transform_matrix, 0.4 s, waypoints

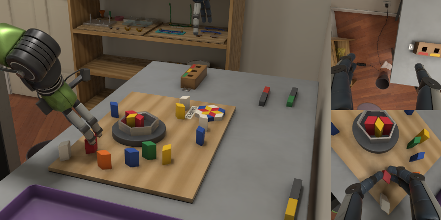R 384 -123 56, 44 28 -86, 80 -55 23, 11, tips 0 -14 145, 12 12 146, -12 16 147. L 433 584 147, 7 7 -99, 2 -100 -7, 126, tips 0 75 145, 12 -74 147, -12 -74 147. Camera 816 -798 491, -32 84 -43, 94 35 0
right matrix: 0.408 0.802 0.436 0.384 0.788 -0.551 0.275 -0.123 0.461 0.231 -0.857 0.056; gripper: 0.011; thumb: 0.000 -0.014 0.145; index: 0.012 0.012 0.146; middle: -0.012 0.016 0.147
left matrix: 0.997 0.016 0.074 0.433 0.010 -0.997 0.075 0.584 0.075 -0.074 -0.994 0.147; gripper: 0.126; thumb: 0.000 0.075 0.145; index: 0.012 -0.074 0.147; middle: -0.012 -0.074 0.147

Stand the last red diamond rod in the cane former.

right matrix: 0.414 0.798 0.438 0.390 0.783 -0.558 0.275 -0.110 0.464 0.229 -0.856 0.116; gripper: 0.008; thumb: 0.000 -0.012 0.145; index: 0.012 0.011 0.146; middle: -0.012 0.014 0.146
left matrix: 0.997 0.016 0.075 0.433 0.010 -0.997 0.076 0.584 0.076 -0.075 -0.994 0.147
